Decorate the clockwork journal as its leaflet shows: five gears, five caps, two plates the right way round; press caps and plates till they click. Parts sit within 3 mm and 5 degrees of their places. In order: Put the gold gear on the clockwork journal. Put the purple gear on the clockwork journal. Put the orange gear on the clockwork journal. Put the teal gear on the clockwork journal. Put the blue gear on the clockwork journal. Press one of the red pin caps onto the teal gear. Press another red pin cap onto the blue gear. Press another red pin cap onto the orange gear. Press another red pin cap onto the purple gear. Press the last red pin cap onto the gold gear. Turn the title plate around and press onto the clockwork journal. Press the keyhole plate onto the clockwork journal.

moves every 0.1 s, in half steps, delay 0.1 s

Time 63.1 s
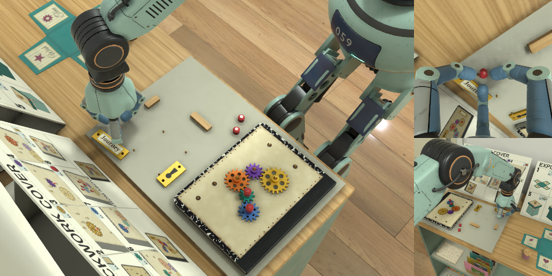C559 R461724389500600500594500466024t500480632i517510632m483510633e529621426

R500508500500500500500
hold
hold
R500498500t500505500i496498500m504498500
hold
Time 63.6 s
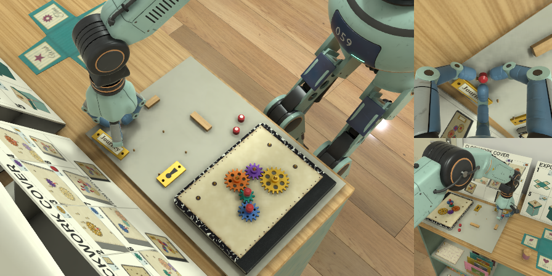C559 R461725389500600500594500465024t500480632i517510632m483510633e529622426

Rt500505500m504498500
Rt500504500i496498500m504497500
Rt500504500i496498500m504497500
Rt500504500i496498500m504497500
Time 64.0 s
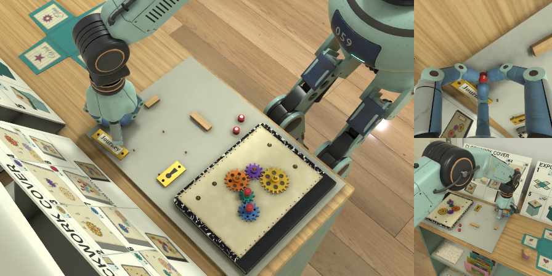C559 R461725389500600500594500465013t500486632i513507632m487507633e529622426

Rt500500499i499499499m502499498
Rt500502497i495497496m506497495
R500498500t500505495i491495493m510495492
R500494500t500507495i490495492m510495492
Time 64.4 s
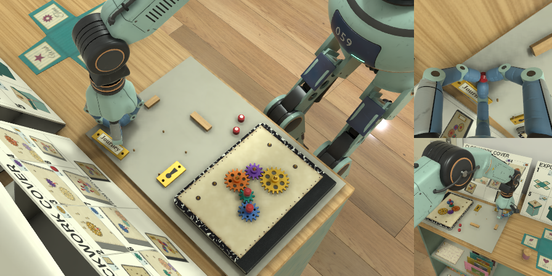C559 R461725389500600500594500465010t500487632i512506632m489506632e529621426

R500482500i491495493m509495493
R500472500t500506497
R505462498500502500500
R516456494500506500500
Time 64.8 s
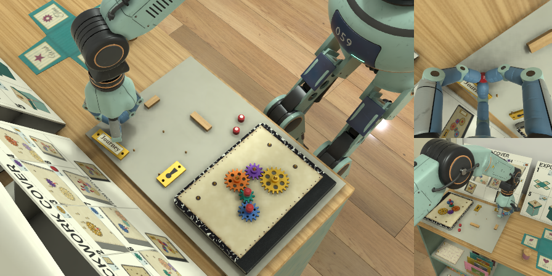C559 R461720389500600500594500465009t500488631i511506631m489506632e530618426

R539460480500510500500
R562468468501516498500
R579480458501520498500
R585492454500522500500
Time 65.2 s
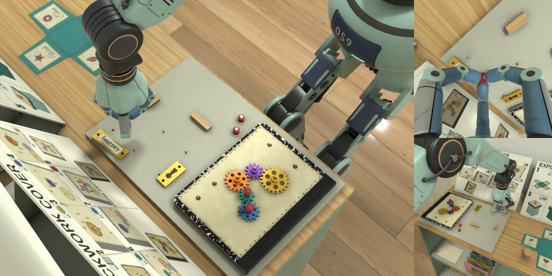C559 R471712384500600500590500456009t500488631i511506631m489506632e538608424

R591498452500524500500
R592500453499526497500
R592500453499526497500
R590500454500526500500
